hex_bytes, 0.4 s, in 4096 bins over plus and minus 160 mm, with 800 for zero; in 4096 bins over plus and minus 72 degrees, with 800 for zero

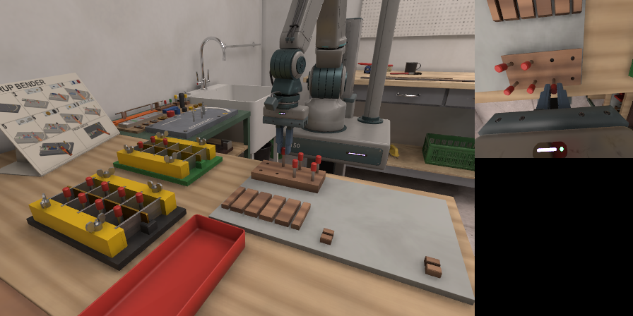R 122 282 701, 0 100 0, -88 0 47, 12. Base. Camera 371, -1 40 92, 100 3 0

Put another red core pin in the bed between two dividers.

893A455BD800800800FF0800800800
